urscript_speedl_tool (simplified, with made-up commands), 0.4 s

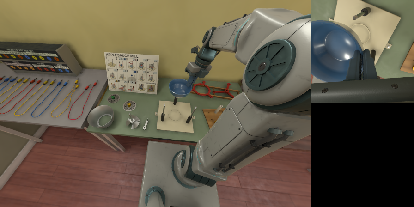R 187 397 416, -18 98 -7, 92 20 33, 3. Base. Camera 651, 0 81 59, 100 0 0

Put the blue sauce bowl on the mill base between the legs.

speedl(in_tool([-0.054, 0.027, 0.209, -0.01, -0.02, -0.14]), a=5)
rq_move(254)
set_base([0.000, 0.000, 0.000])
